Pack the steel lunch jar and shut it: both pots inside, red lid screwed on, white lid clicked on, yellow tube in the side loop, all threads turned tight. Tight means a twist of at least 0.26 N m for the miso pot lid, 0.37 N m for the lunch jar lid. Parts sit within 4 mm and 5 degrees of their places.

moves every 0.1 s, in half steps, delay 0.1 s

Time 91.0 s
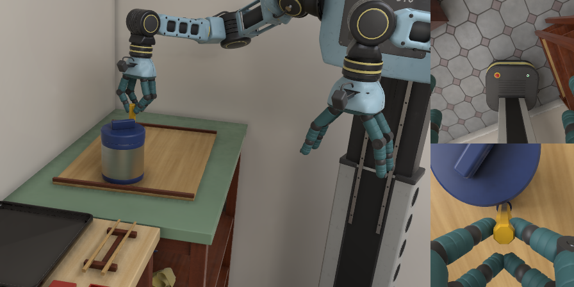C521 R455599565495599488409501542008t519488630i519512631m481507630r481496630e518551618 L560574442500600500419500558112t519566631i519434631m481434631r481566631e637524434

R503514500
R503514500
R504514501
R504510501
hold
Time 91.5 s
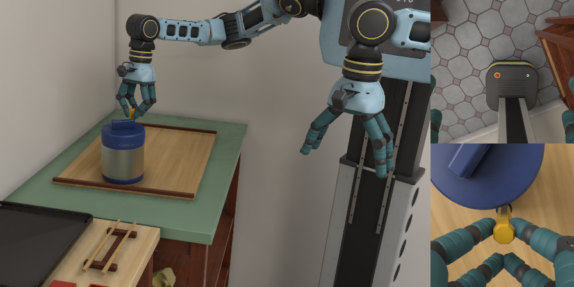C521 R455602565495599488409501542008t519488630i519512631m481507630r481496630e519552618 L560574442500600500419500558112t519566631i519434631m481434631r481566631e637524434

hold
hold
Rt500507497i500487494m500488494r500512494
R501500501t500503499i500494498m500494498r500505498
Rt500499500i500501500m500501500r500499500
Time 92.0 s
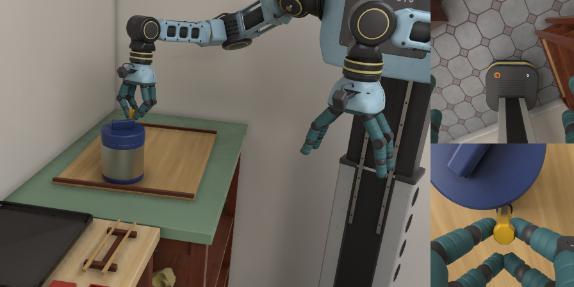C521 R455603565495599488409501542008t519488630i519512631m481507630r481496630e519552618 L561574442500600500419500558112t519566631i519434631m481434631r481566631e637524434

R501498501t500497500i500503500m500503500r500497500
R503494500t500495500i500504500m500505500r500496500
R503488500t500487501i500512500m500514500r500483500
R503476500i500510500m500514500
R507462501t500494501i500507500r500487500
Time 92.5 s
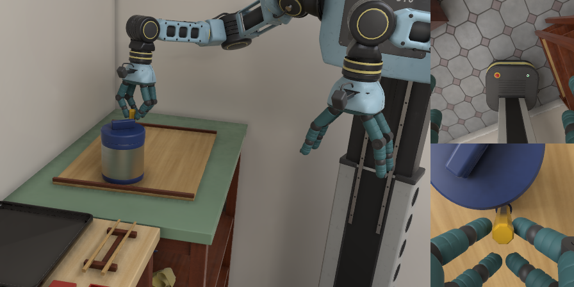C521 R455603565495599488409501542016t519484630i519516631m481511631r481492631e519552618 L560574442500600500419500558112t519566631i519434631m481434631r481566631e637524434

R517444502i500502500r500493500
R536432502
R564436503
R592448504
R609460506e562514526
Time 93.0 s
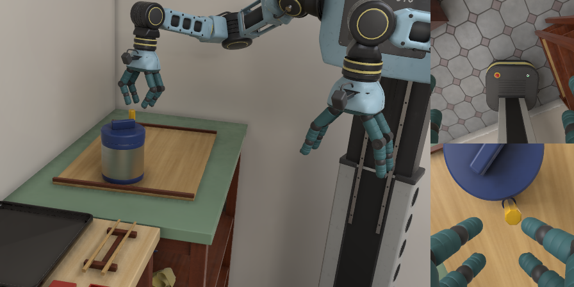C521 R458593566495599488409501542033t519476631i519524631m481524631r481476631e521552619 L560574442500600500419500558112t519566631i519434631m481434631r481566631e637524434

R612468506
R595474504
R572482503
R544488502
hold
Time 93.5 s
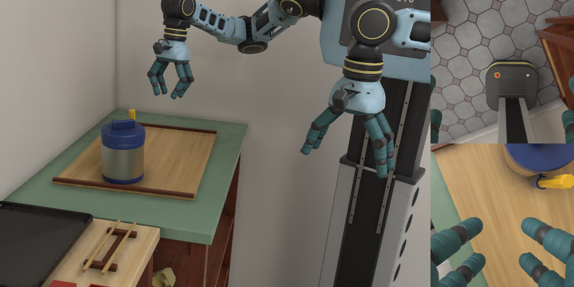C521 R477586566494599488409500542033t519476631i519524631m481524631r481476631e533555624 L561574442500600500419500558112t519566631i519434631m481434631r481566631e637524434

R510498501
hold
hold
hold
hold
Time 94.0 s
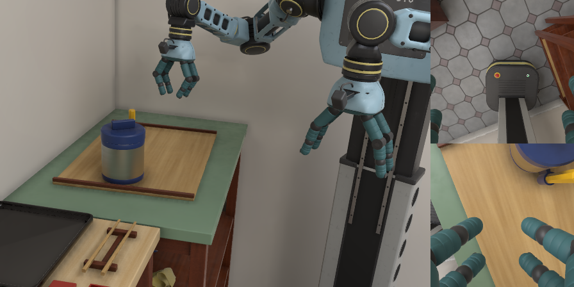C521 R479586567495599488409501542033t519476631i519524631m481524631r481476631e534556624 L560574442500600500419500558112t519566631i519434631m481434631r481566631e637524434

hold
hold
hold
hold
hold
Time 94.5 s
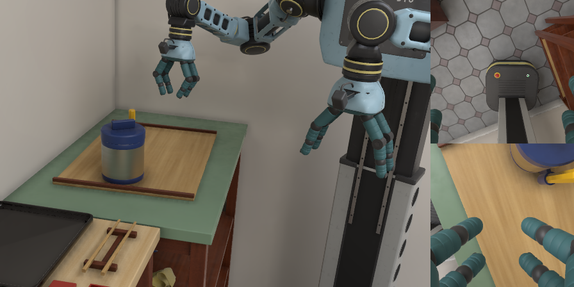C521 R480586567495599488409501542033t519476631i519524631m481524631r481476631e534556624 L560574442500600500419500558112t519566631i519434631m481434631r481566631e637524434

done
